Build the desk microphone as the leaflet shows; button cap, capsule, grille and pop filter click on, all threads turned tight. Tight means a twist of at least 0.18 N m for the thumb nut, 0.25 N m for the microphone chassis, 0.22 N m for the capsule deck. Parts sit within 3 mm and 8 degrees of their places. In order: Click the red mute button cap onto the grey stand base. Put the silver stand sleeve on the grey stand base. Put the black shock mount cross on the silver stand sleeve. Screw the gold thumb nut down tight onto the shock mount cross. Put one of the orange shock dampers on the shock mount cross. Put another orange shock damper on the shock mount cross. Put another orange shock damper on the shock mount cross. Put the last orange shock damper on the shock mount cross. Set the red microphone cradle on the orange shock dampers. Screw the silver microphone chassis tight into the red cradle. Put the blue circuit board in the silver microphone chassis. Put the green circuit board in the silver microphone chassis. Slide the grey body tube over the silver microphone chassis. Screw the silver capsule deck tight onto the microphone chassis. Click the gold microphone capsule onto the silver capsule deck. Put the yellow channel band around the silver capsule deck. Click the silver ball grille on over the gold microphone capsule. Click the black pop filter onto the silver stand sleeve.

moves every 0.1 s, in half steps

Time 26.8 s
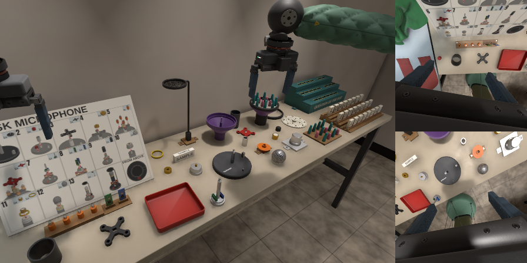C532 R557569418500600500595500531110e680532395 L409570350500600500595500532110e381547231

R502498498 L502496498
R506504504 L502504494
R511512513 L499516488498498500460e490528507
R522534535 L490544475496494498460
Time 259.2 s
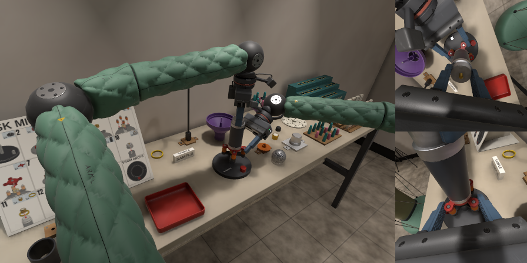C532 R541625425434557450440500580066e693583402 L538596423500600501474501403040e433554353

L498498496498612500500e507532514
L498498498498614500500
L500498498498614500500e507534514
L498498496500616500500
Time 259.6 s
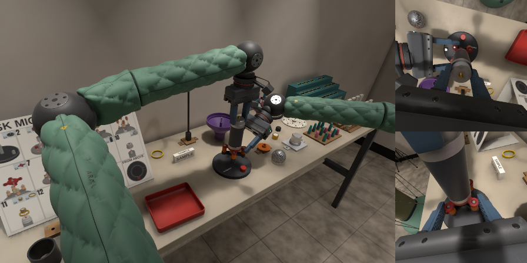C532 R541625426434557450440500580066e693583402 L538596423500600500410500456040e433560355

L498498496500612500500e507530512
L498498498500612500500
L500498498500606500500e509526511
L500498498500584500500
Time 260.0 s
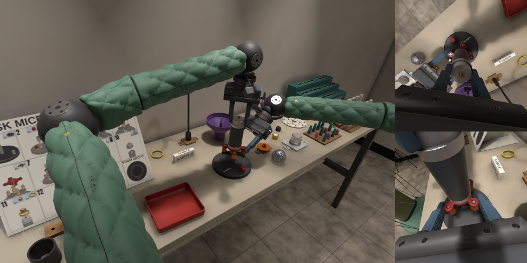C532 R541625426434557451441500581066e693583402 L538596423500600500405500530040e434564356

L500498496500560500500
L500498496500532500500
L500498498500512500504
hold
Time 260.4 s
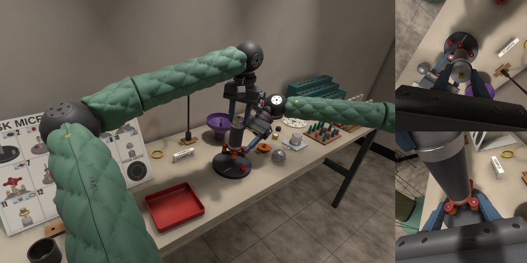C532 R541625426433557451441500581066e693583401 L538596423500600499412500548040e434566356

L500498498500502500504
hold
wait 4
R500496496500496498519 L500498496502502500512
hold
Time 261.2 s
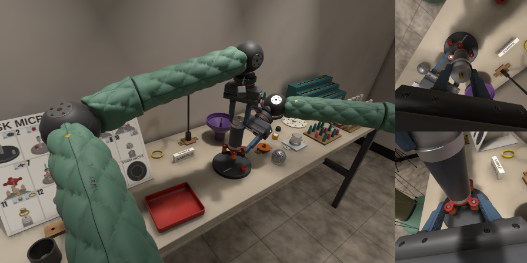C532 R541625426434557451440500580066e693583402 L538596423500600500412500548042e434566356

hold
hold
L498496498
hold
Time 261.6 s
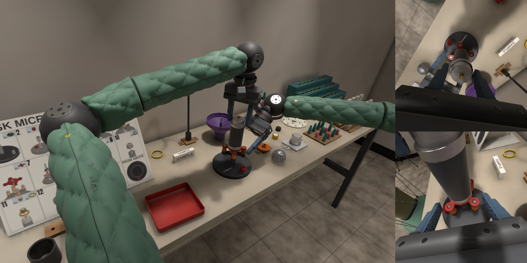C532 R541624425435557450439500579085e693583402 L538597423500600500412500548052e434566356

R500496500 L498492498
R506490504 L500480496
R519480511502500500500 L498464496
R535468522502498498500 L494442494e506478500
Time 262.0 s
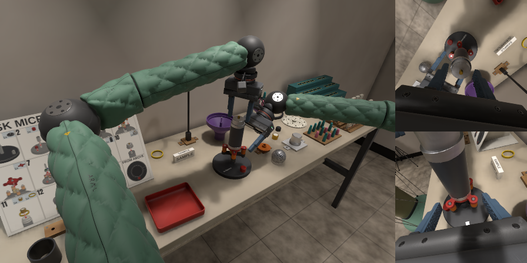C532 R544622428435557450439500579085e694583401 L538592423500600500413500548052e434564356

R548466531504486496463 L475438483500496500500e489458483
R558474539511464487500 L440454466500492498500e455450455
R563488542521444481500 L407480452500488498500e428474436
R567498546531426478500 L384494439500486500500e413502427
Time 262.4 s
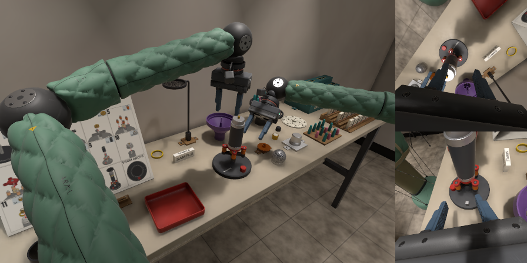C532 R557618437458569441418499557049e690578403 L523584415500600500409500542052e425555346

R573504552537416480500 L378514433500484500500e407524419
R576502556539412486500 L380542433498484500500e407542416
R576504560541412489500 L390568439498486500500e415556419
R572502562542412495500 L417582453500490500500e434558434
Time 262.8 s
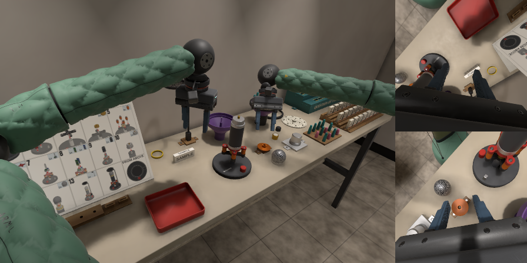C532 R573619449500587451400499498048e680572407 L499595402500600500405500533052e404561327

R570502564542412503500e492484502 L446580467500494500500e457554457
R568502568543410511500e514490493 L473556482e479538479
R564504566539412518500e533500484 L494524494
R560516564535412522500
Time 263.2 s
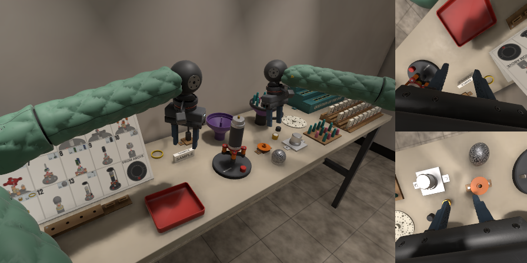C532 R585621462512597479417498444048e685569404 L494605399500600500405500531052e398568320

R552532559530420524500
R539556548521434523500 L500498498
R526568530513454517500
R511550513507478510500
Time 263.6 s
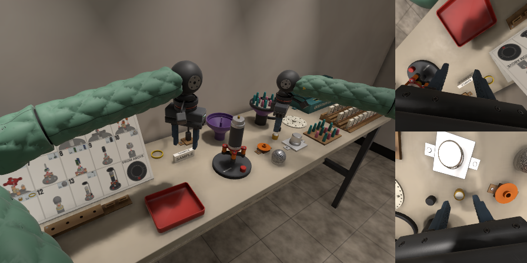C532 R594633473501600499455499411048e696577399 L494605399500600500405500531052e398568319

R502526502 L498498498500498500500
hold
R498498496500500500500
hold
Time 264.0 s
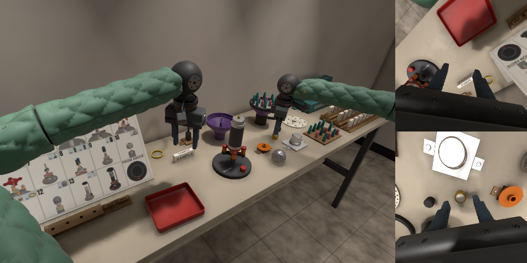C532 R594635473500600500456500410048e697579399 L494605399500600500405500530052e398568320

hold
hold
R498502500
R498508502
R498522500
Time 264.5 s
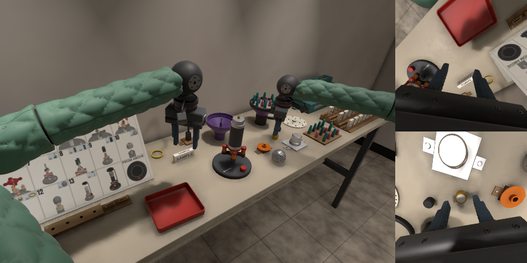C532 R594637473500600499456499410048e697579399 L494605399500600500405500530052e398568320

R498534498
R498534498e490512507
R500522498
R500508498
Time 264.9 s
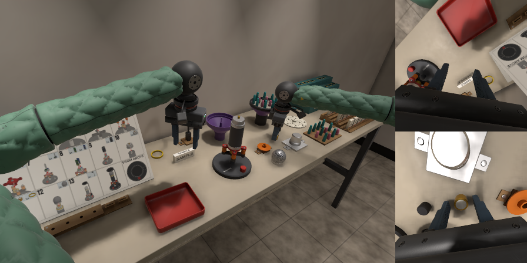C532 R594644473500600499456499410048e697581399 L494605399500600500405500530052e398568320

hold
R498498498
R498498498502500500460
R500496498502500500460
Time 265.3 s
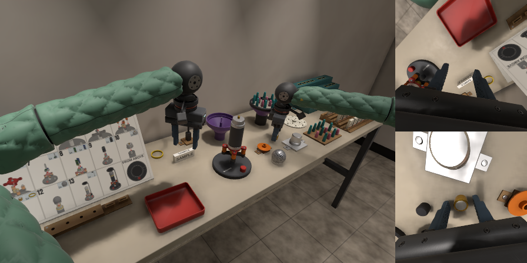C532 R594644473500600500456500410042e697581399 L494605399500600500405500530052e398568320

R500494498500500500460
R498496498500500500468
R498496498
hold
hold
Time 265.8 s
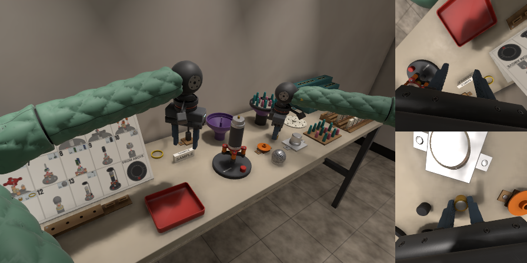C532 R594644474500600500456500410026e697581399 L494605399500600500405500530052e398568320

hold
R500486496
R496470494500496500500
R479438481500478500500
R458410463500456500500
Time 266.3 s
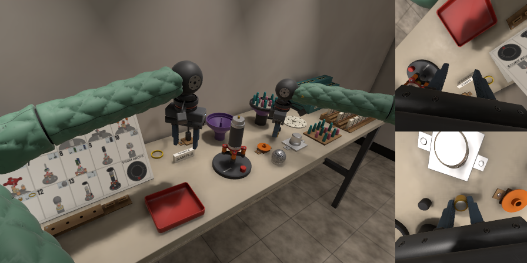C532 R592638472500600500462500407026e696579399 L494605399500600500405500530052e398568320

R430392436500428498500
R409384415500404498500e449458525
R398386408500392500500e440452528
R394386406498388500500
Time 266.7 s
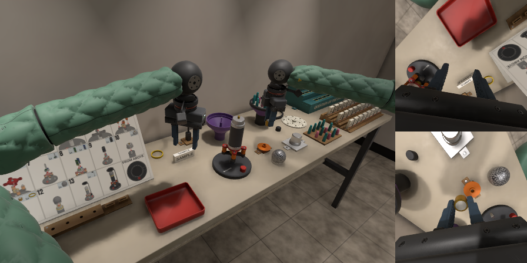C532 R575615456500600501525501403026e689570402 L494606399500600500405500530052e398568320

R392382402498386500500
R396386404500388500500
R396390406500388500500e410456530
R398402408500392500500e404458528
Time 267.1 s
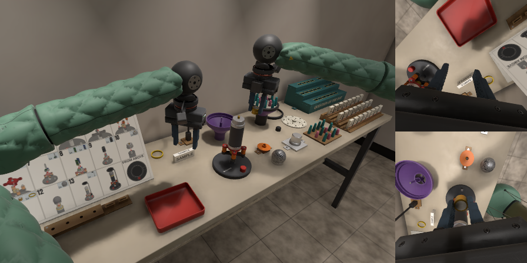C532 R555594439500600501584500445026e673560408 L494605399500600500405500530052e398568320

R411434419500406500500e413476525
R434474438500428500500
R464504466498458500500
R489518489498486500500
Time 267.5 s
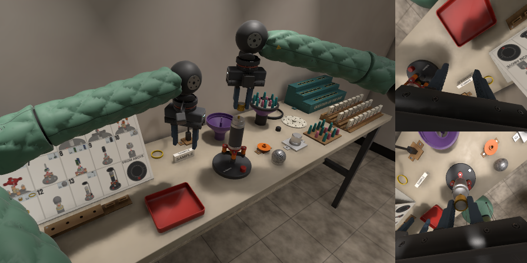C532 R538584423500600500600500506026e661556411 L494606399500600500405500530052e398568320

R502514498
hold
hold
hold
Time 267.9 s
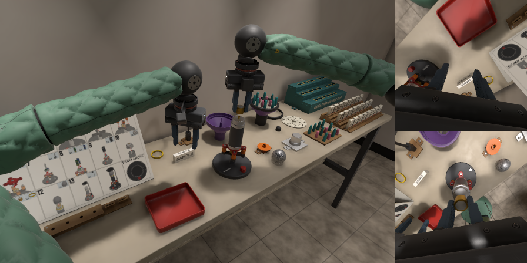C532 R538586423500600500600500507026e661558412 L494605399500600500405500530052e398568320

hold
hold
hold
R504498498 L502496498
hold
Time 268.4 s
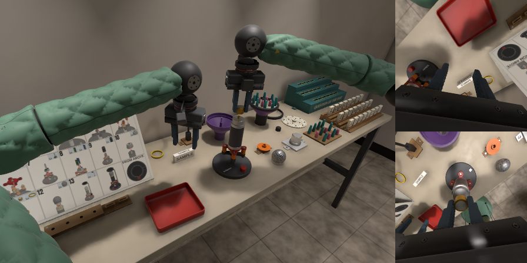C532 R538586423500600500600500506026e661558412 L494605399500600500405500530052e398568320

hold
hold
R502500500
R502504500
R502510500
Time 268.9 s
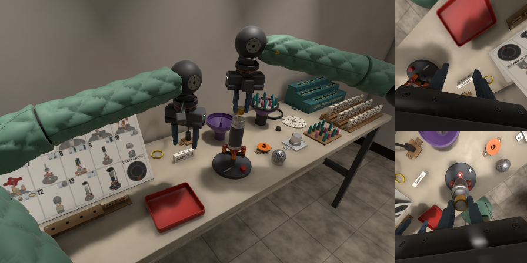C532 R538587423500600500600500506026e661558412 L494605399500600500405500530052e398568320

R500516498
R500518498
R502516498
R502512498
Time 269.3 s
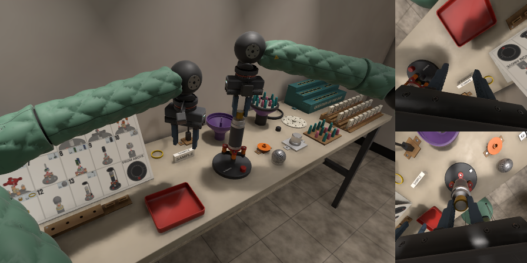C532 R538591423500600500600500506026e661560412 L494605399500600500405500530052e398568320

hold
hold
R502502498
R502506498
R502512500
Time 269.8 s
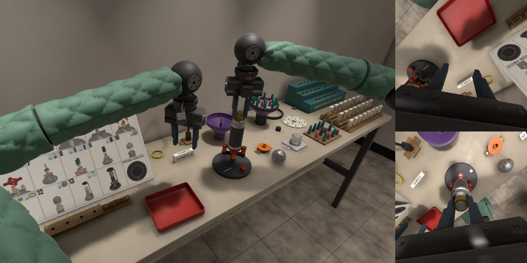C532 R538592423500600500600500506026e662561412 L494605399500600500405500530052e398568320

R502518500
R502520500
R502522500
hold
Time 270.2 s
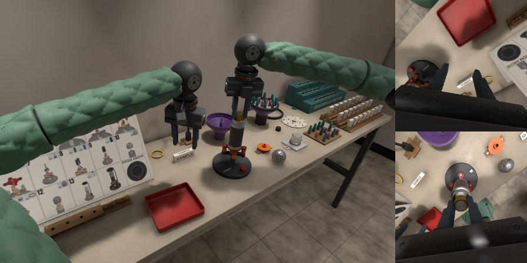C532 R538592423500600501600500506026e661561412 L494605399500600500405500530052e398568320

R502518500
R502510500
R504502500
R504500500
hold
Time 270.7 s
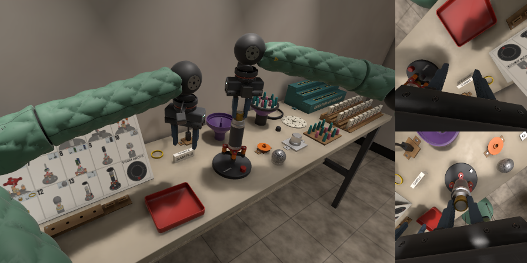C532 R538592424500600500600500506026e662561412 L494606399500600500405500530052e398568320

R502500496
hold
R502498498
hold
R502498498500500500509
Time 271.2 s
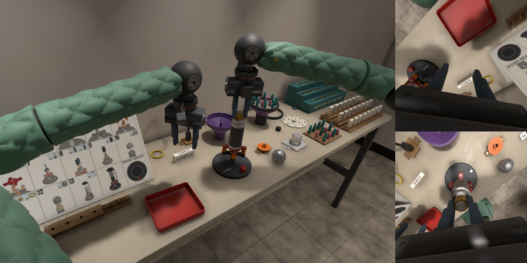C532 R538592423500600500600500507026e662561412 L494605399500600500405500530052e398568320

hold
hold
R502496498
R502494498500500500509
R502492498
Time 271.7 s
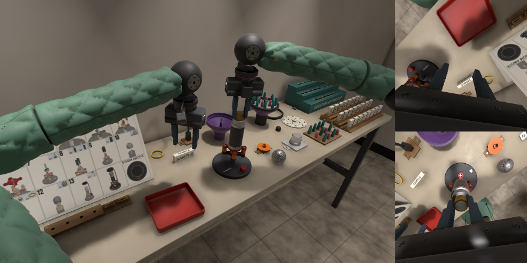C532 R538592423500600500600500506027e662561412 L494605399500600500405500530052e398568320

R502490498
Re492494500
hold
hold
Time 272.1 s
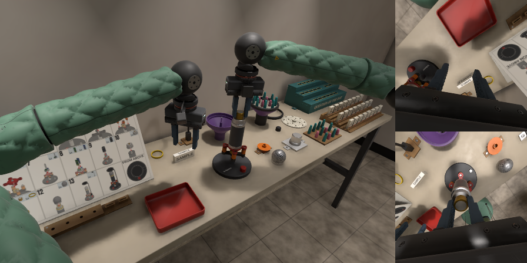C532 R538591423500600500600500506027e662559412 L494605399500600500405500530052e398568320

hold
hold
R500498498
R500502498
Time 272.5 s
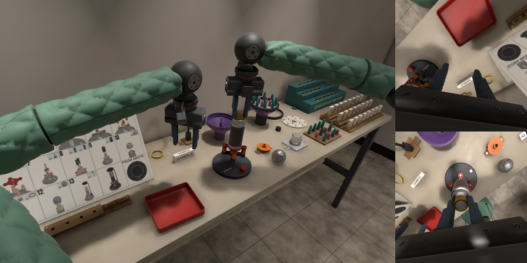C532 R538591423500600500600500506027e662560412 L494605399500600500405500530052e398568320

hold
R502498498
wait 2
R502498498500500498511
hold
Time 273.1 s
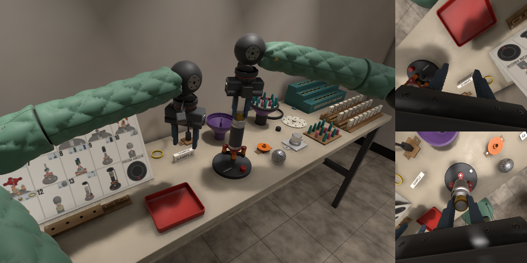C532 R538592423500600500600500506027e662560412 L494605399500600500405500530052e398568320

hold
hold
hold
hold
R500490498 L498500500500496500500
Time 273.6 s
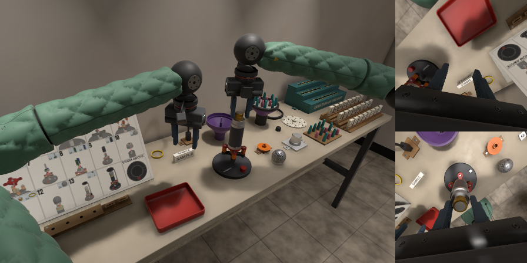C532 R538592423500600500600500506038e662560412 L494605399500600500405500530052e398568320

R500480498 L494506506502486500500
R506458500 L483520519508462500516
R514432501e500474494 L470538536512430499500
R540438504e533452478 L457550547516406501500
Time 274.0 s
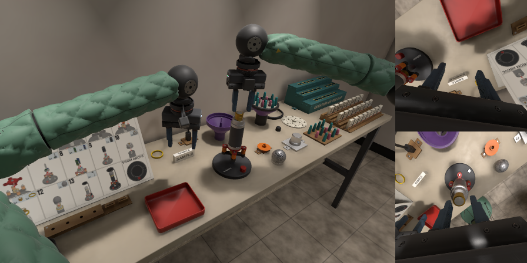C532 R540584424500600500600500506038e662556411 L490610404500600504400500502068e397570318

R581474509e570474470 L451556553518394505500
R615528515e602524468 L451554551516396507500
R635576520e618562465 L455552553515404509500
R640604522e622578459 L455550555511424509500
